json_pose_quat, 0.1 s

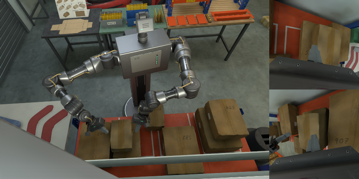R 484 -374 281, 34 46 -82, 2 -87 -49, 0. L 517 -174 259, 34 -42 -84, -31 -89 32, 0. Base. Camera 869 -210 1318, -54 8 -84, 23 97 -6
{"right": {"position": [0.484, -0.374, 0.281], "rotation": [0.249, -0.952, 0.036, -0.171], "gripper": 0.000}, "left": {"position": [0.517, -0.174, 0.259], "rotation": [0.196, 0.951, -0.122, 0.204], "gripper": 0.000}, "base": [0.000, 0.000, 0.000]}

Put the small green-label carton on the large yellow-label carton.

{"right": {"position": [0.485, -0.374, 0.281], "rotation": [0.248, -0.953, 0.036, -0.171]}, "left": {"position": [0.518, -0.173, 0.259]}, "base": [0.000, 0.000, -0.027]}
